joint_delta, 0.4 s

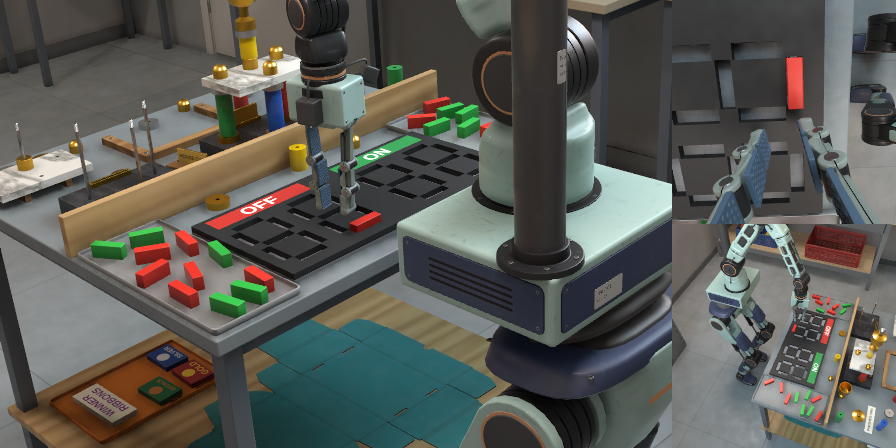R joints -5 27 -9 125 9 28 66, 415 -23 78, 0 0 -100, -98 -21 0, 30. Torso joints 373. Base. Camera -713 952 750, 68 -59 -43, -68 -73 -8

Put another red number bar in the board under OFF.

R437518542457456518458500
